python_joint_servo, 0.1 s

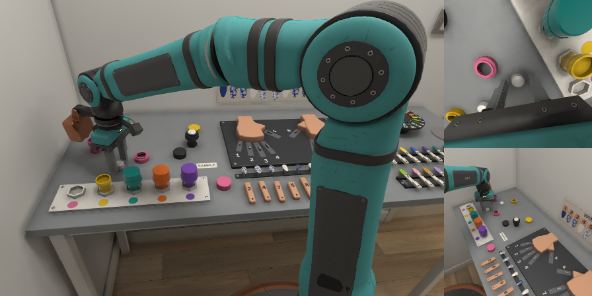R joints -61 5 108 0 67 -20, 360 545 25, 0 0 -100, -99 15 0, 45. Camera -226 234 527, 81 3 -59, 8 -100 5
arm.servo_j([-1.068, 0.091, 1.890, 0.000, 1.163, -0.349])
arm.gripper.move(0.045)

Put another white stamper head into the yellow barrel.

arm.servo_j([-1.068, 0.091, 1.894, 0.000, 1.158, -0.349])
